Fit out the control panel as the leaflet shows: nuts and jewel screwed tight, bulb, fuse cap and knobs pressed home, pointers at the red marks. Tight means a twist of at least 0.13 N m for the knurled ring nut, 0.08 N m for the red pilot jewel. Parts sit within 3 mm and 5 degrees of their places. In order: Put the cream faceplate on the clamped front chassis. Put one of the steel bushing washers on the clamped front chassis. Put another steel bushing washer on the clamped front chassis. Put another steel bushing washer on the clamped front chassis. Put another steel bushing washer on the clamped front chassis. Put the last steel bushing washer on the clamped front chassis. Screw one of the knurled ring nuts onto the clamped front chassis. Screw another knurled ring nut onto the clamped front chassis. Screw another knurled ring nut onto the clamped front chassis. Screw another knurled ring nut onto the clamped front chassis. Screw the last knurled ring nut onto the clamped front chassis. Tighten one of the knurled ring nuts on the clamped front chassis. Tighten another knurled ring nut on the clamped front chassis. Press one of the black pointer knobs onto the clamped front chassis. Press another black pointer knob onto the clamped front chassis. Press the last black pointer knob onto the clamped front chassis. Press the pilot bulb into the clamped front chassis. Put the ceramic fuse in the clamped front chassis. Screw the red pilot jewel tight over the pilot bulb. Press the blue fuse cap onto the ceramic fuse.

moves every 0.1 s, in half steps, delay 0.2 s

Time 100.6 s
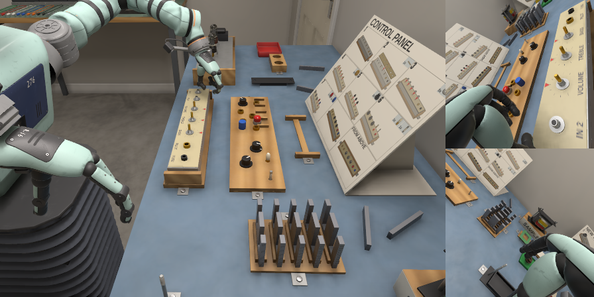C536 R462568312500600500600500499080t513490603i518589604m503590605e371518281 L493603457496600498425499566018t514482591i514440592m506463560e422546520

L566522444502510494500
L549540458501506496500
L527542477501504496500
L509534492
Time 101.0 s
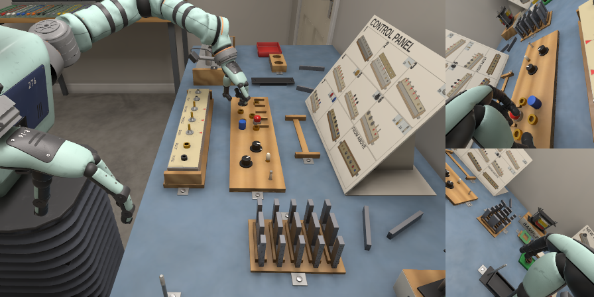C536 R462568312500600500600500499080t513490603i518589604m503590605e370518281 L511606443498600500430499572018t514482591i514440592m506463562e441550508

L500518500
hold
hold
hold
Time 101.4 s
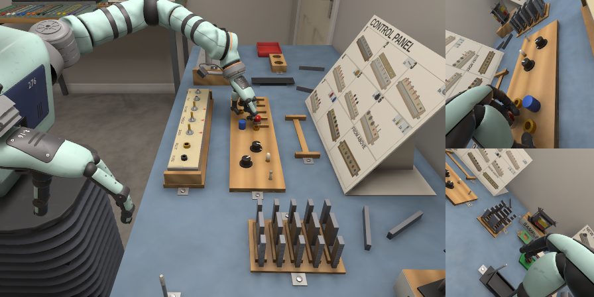C536 R462568312500600500600500499080t513490603i518589604m503590605e370518281 L515613439500600501431499573018t514482591i514440592m506463562e446554504

hold
L498498499e501526502
Le500552506
Le498560506
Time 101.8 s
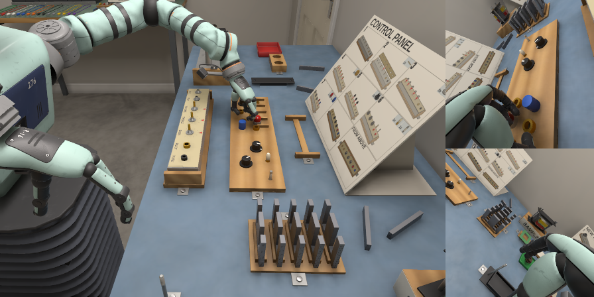C536 R462568312500600500600500499080t513490603i518589604m503590605e370518281 L515613439500600501431500573018t514482591i514440592m506463562e446554504

Le499562502
Le501566498
Le500568494
Le499570487
